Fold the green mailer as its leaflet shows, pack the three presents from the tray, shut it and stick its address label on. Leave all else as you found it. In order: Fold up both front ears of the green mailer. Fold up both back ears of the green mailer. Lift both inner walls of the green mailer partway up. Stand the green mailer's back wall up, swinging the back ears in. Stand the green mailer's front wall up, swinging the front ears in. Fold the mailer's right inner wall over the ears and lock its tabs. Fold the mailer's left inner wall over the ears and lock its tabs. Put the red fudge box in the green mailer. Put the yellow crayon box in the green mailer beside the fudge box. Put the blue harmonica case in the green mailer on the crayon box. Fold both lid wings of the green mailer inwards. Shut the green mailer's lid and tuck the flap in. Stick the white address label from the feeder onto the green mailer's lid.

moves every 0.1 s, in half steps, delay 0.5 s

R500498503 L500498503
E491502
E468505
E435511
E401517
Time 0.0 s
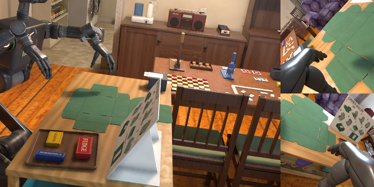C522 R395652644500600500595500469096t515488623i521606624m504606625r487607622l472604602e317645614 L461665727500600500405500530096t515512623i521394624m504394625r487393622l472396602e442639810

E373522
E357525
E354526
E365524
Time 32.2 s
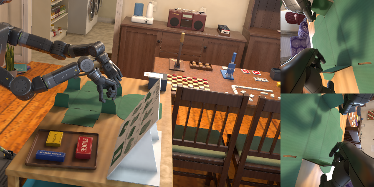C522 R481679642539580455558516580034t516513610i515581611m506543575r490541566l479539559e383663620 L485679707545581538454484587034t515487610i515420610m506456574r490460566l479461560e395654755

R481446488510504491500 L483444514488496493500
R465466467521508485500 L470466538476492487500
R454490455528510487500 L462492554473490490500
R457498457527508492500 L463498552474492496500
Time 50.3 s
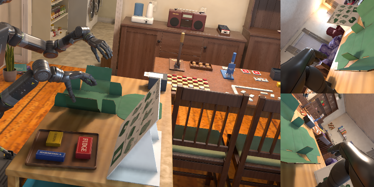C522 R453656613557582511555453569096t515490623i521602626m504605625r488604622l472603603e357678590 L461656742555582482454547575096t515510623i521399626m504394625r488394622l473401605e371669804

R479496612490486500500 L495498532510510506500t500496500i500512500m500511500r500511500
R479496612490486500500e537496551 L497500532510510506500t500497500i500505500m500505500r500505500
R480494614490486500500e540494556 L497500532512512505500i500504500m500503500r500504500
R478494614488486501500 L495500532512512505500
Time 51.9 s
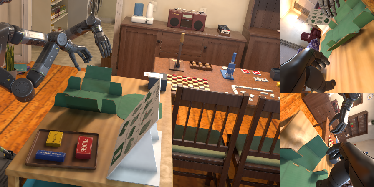C522 R438654703551586503524482595077t515501624i521593625m504592625r488593622l473594607e383665624 L459658768536593493474517595044t515483624i521423625m504423625r488422622l472420609e374655806

R485494576494490499500e503434549 L496496517507508504500
R491496531498496500500 L496498507
hold
hold
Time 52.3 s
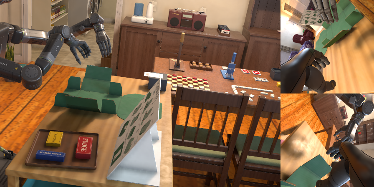C522 R433654729550586501512492599077t515501624i521593625m504592625r488593622l473594607e389650643 L459658776530595498482508598045t515483624i521423625m504423625r488422622l472420609e377650805

hold
hold
hold
R500496498
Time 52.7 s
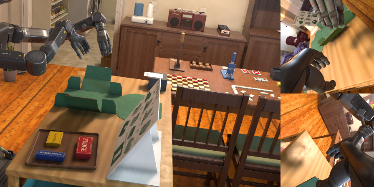C522 R431653743550587499507497600077t515501624i521593625m504592625r488593622l473594607e390642649 L458658779528596500486504599045t515483624i521423625m504423625r488422622l472420609e378648804

R499496496
hold
hold
hold
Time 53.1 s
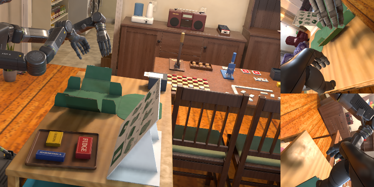C522 R431653742550587500507496600077t515501624i521593625m504592625r488593622l473594607e390642649 L458659779528596500486504599045t515483624i521423625m504423625r488422622l472420609e378648804

B501499499
B505491494
B511478487
B518465478
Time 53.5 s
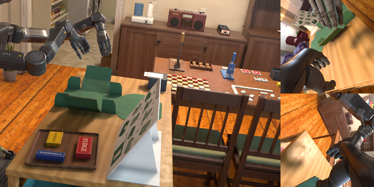C522 R431653742550587500507496600077t515501624i521593625m504592625r488593622l473594607e390642649 L458658779528596500486504599045t515483624i521423625m504423625r488422622l472420609e378648804

B523454472
L501496489 B527447467
B528444466
B527446466
B524452471
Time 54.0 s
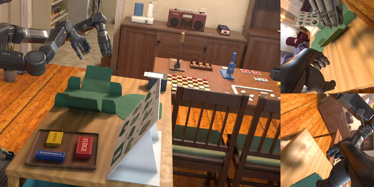C522 R434653735550587498509497600077t515501624i521593625m504592625r488593622l473594607e391642637 L462659771528596499488504599045t515483624i521423625m504423625r488422622l472420609e385648793

B519461476
B513474484
B506488491
hold
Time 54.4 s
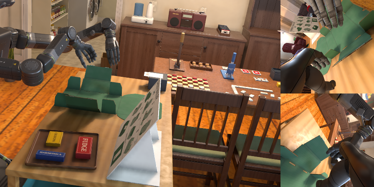C522 R447653697549587494519496598077t515501624i521593625m504592625r488593622l473594607e395642606 L478659730527596497498503600045t515483624i521423625m504423625r488422622l472420609e403648761

hold
hold
hold
hold
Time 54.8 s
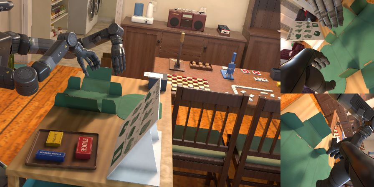C522 R452653672549587491525496597077t515501624i521593625m504592625r488593622l473594607e395642589 L486658704527596496504503600045t515483624i521423625m504423625r488422622l472420609e411648744

hold
hold
hold
hold
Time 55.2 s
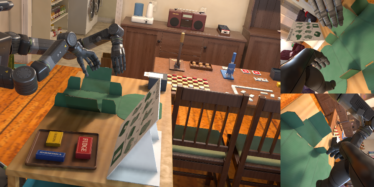C522 R452653674549587491525496597077t515501624i521593625m504592625r488593622l473594607e395642589 L486659706527596495504504600045t515483624i521423625m504423625r488422622l472420609e411648744

hold
R498522501e499496492 L497520499
R497546503e499492483 L497544503
R498558505500498500500e498490481 L497558508500498500500
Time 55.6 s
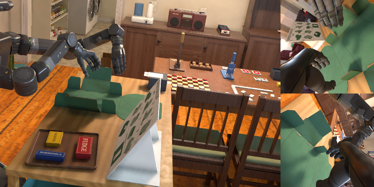C522 R453653673549587491525496597077t515501624i521593625m504592625r488593622l473594607e395642589 L486658704527596495504504600045t515483624i521423625m504423625r488422622l472420609e411648743

R497554503e500490485 L497554508
R498534501e499492492 L497532503
R497512499
hold
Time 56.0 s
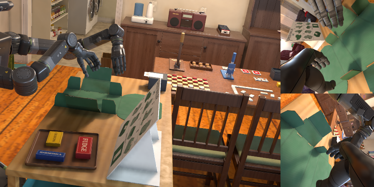C522 R452656673549587491525496597077t515501624i521593625m504592625r488593622l473594607e395641587 L486662705527596496504503600045t515483624i521423625m504423625r488422622l472420609e410650745

hold
hold
hold
L497498497
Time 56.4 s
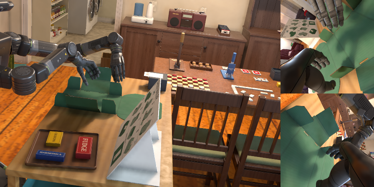C522 R453666674549587491524496597077t515501624i521593625m504592625r488593622l473594607e394639585 L486671706527596495503504600045t515483624i521423625m504423625r488422622l472420609e408654746

hold
L498496496
hold
hold
hold
